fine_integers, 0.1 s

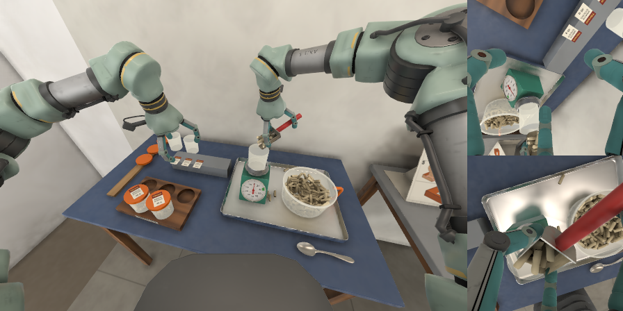R 621 -145 1062, 25 -25 -94, -85 -53 -9, 89, tips 0 -11 147, 68 40 144, -54 42 145. L 520 178 1069, 27 -8 -96, 66 74 13, 96, tips 0 56 146, 48 -28 147, -49 -28 146. Base. Head 0 40. Camera 112 2 1368, 76 0 -65, 0 -100 0
62076,-14516,106208,26130,-14782,5263,8891,0,-1068,14714,6767,4047,14426,-5351,4171,14521,52002,17779,106942,10486,26613,380,9612,0,5610,14637,4849,-2779,14666,-4870,-2805,14630,0,0,0,-2,6991

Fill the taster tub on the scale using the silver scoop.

61846,-14014,107099,24814,-13785,7114,7384,0,1174,13344,6590,3092,14621,-4842,2055,14682,51992,17738,106951,10492,26616,403,9619,0,5587,14633,4876,-2804,14665,-4895,-2830,14629,-3,-6,-4,11,6991
